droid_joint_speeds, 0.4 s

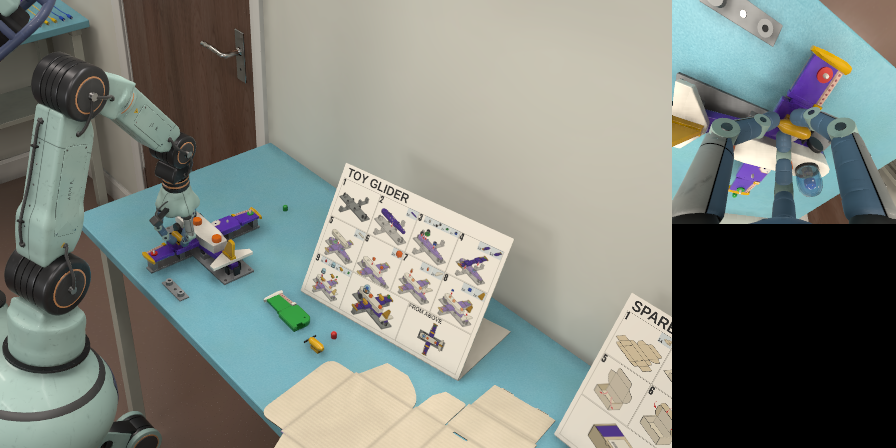R joints -19 1 130 1 36 -72, 309 131 66, 3 9 -100, -1 100 9, 16, tips 0 -14 146, 15 8 147, -14 8 147. Torso joints 157. Base. Camera -445 -1431 1300, 50 65 -57, 80 -61 0

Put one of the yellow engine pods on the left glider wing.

[0.00, 0.00, 0.00, 0.00, 0.00, 0.00, 0.80, 0.000, -0.016, 0.003, 0.009, 0.007, 0.000, -0.011, 0.007, 0.001, 0.000, 0.000, 0.000, 0.000]
